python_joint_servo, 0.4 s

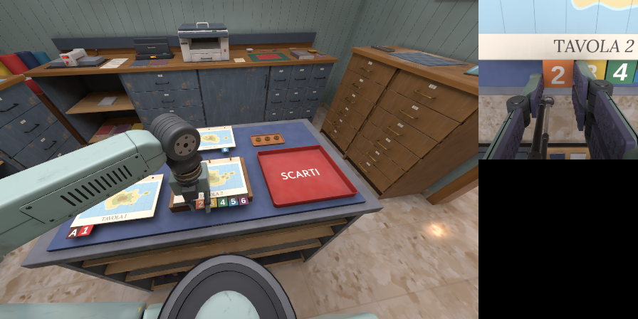R joints -91 107 67 142 61 89 -55, 490 63 927, 0 -1 -100, 0 -100 1, 29. Torso joints 619. Base. Camera 236 -13 1351, 70 -11 -71, -16 -99 0
arm.servo_j([-1.580, 1.873, 1.174, 2.471, 1.071, 1.561, -0.951])
arm.gripper.move(0.029)
torso.move(0.619)
base.move(0.000, 0.000, 0.000)

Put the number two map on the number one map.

arm.servo_j([-1.583, 1.889, 1.128, 2.447, 1.028, 1.587, -0.943])
arm.gripper.move(0.021)
